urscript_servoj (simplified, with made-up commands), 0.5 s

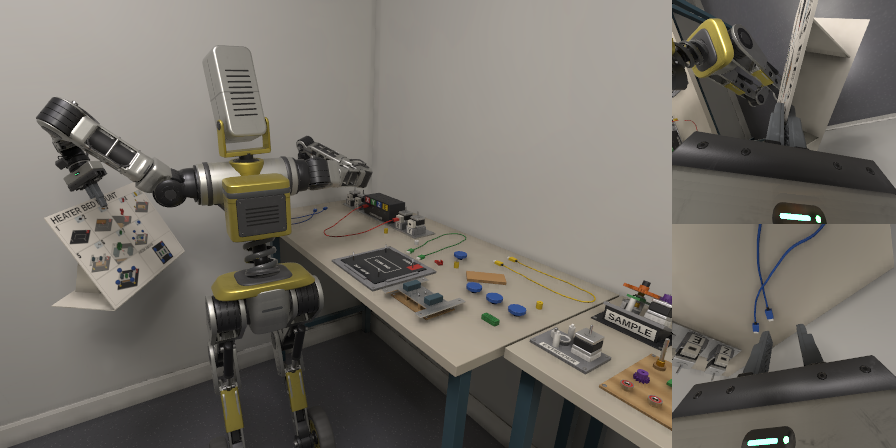R joints 66 58 -51 97 -116 98 -126, 514 -354 129, 30 -11 -95, 40 91 3, 35. L joints 11 134 -28 107 -33 95 138, 219 420 220, -39 -33 -86, 44 75 -49, 3. Torso joints 337. Base. Camera -1192 245 573, 87 -38 -32, -40 -92 0
right: servoj([1.1535, 1.0040, -0.8826, 1.6943, -2.0197, 1.7119, -2.2044])
right: rq_move(174)
left: servoj([0.1869, 2.3373, -0.4876, 1.8619, -0.5742, 1.6655, 2.4162])
left: rq_move(248)
set_torso([0.337])
set_base([0.000, 0.000, 0.0000])

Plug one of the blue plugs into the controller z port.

right: servoj([1.1411, 0.9700, -0.9197, 1.3406, -2.1138, 1.6129, -2.2116])
left: servoj([0.1864, 2.3364, -0.4871, 1.8587, -0.5715, 1.6706, 2.4144])
left: rq_move(255)
set_base([0.000, 0.000, 0.0001])
